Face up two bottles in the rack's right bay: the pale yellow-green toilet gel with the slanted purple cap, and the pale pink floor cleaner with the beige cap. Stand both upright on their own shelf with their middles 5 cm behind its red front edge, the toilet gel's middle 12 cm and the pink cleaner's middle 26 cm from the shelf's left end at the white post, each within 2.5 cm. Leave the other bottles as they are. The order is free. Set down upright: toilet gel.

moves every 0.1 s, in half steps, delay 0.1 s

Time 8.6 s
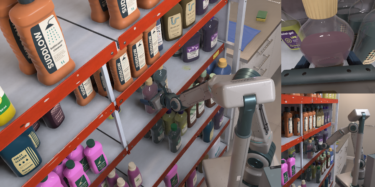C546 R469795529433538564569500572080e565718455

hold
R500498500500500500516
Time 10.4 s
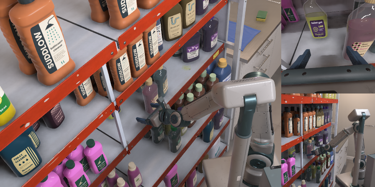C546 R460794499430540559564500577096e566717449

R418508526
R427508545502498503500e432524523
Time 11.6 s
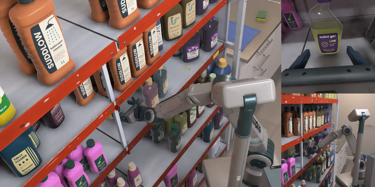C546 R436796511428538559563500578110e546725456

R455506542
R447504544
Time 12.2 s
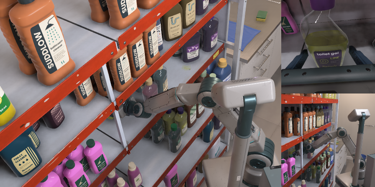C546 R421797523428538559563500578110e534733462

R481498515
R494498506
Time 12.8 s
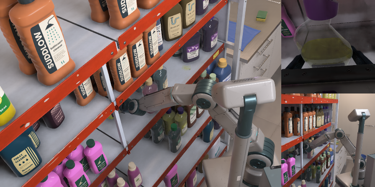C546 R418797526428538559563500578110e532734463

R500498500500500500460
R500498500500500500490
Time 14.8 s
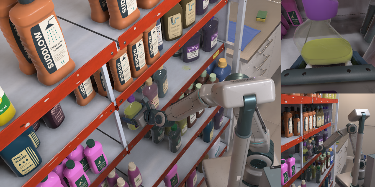C546 R448795503428538558563500578094e557720452

R502510499
R502504499
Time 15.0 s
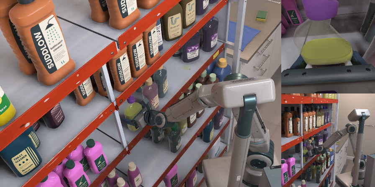C546 R447796503428538558563500578094e556720452

R502500499
hold
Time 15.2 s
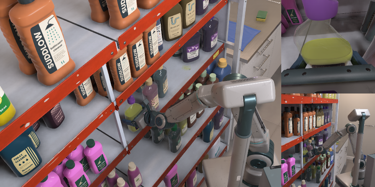C546 R448797503428538559563500578094e556720452

hold
hold
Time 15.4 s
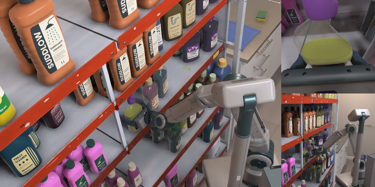C546 R447797503428538559563500578094e555720452

hold
hold
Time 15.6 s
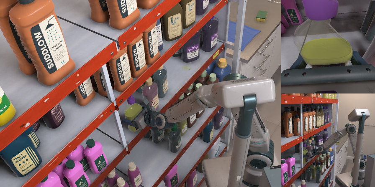C546 R447797503428538559563500578094e555720452

R503496501
hold
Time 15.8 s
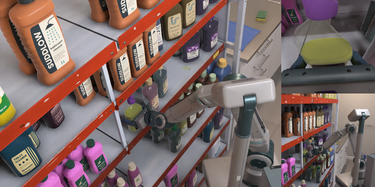C546 R447797503428538559563500578094e555720452

hold
hold
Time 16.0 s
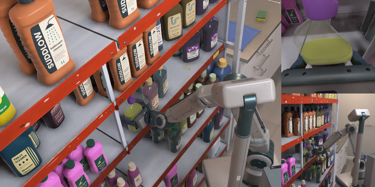C546 R448797503428538559563500578094e556720452

R502498499501500502516
hold
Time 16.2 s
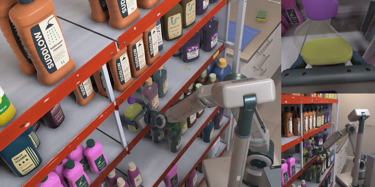C546 R448797503428538559563500578099e556720452

hold
hold
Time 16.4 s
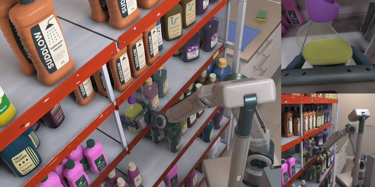C546 R448796503428537559563500578110e556720452

R503502498
R515500487499500498500
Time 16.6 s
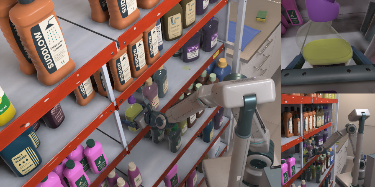C546 R448797503428537559563500578110e556720452

R531496473496500498500
R547494461496500498500
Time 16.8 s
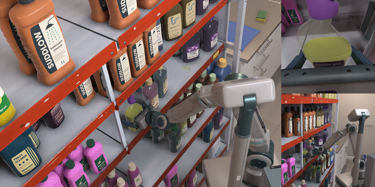C546 R451797500428538558563500578110e559719451

R557490455497500495500
R563486450496500493500
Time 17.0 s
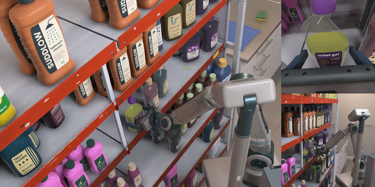C546 R457796496429540558563500578110e564717448

R565482444493500492500
R566480446492500491500
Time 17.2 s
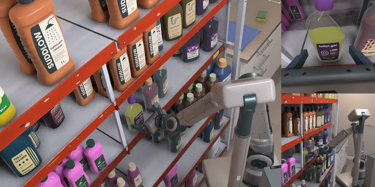C546 R463794490430543557563500578110e573715445

R563480450492500491500
R551482457493500492500
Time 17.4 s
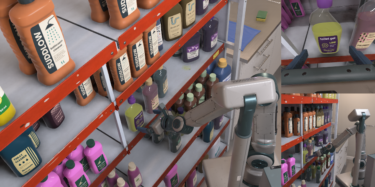C546 R470792485431547556563500578110e581714443

R538488466496500493500
R521494484497500495500
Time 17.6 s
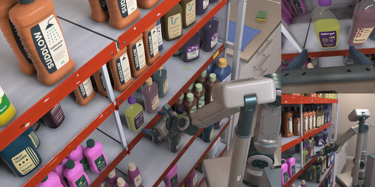C546 R475790481432549555563500578110e587714441

hold
hold
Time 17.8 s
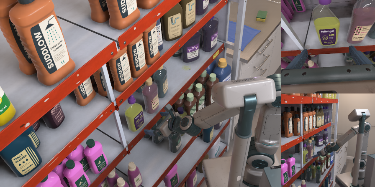C546 R475790480433550554563500578110e588714441

hold
hold
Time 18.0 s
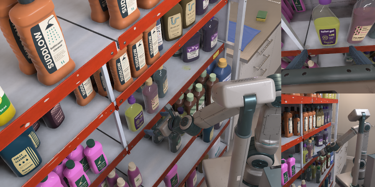C546 R475790480433550554563500578110e588714441

hold
hold
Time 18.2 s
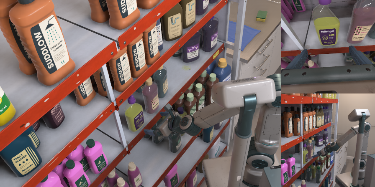C546 R475790481433550554563500578110e588714441

hold
hold
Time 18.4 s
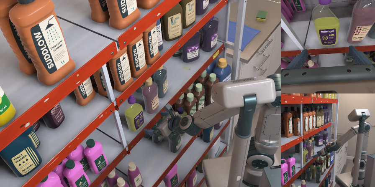C546 R475790481433550554563500578110e588714441

hold
hold
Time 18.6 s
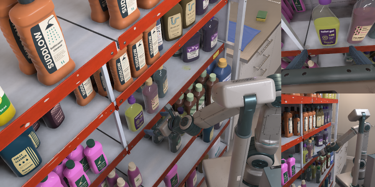C546 R475790481433550554563500578110e588714441

done
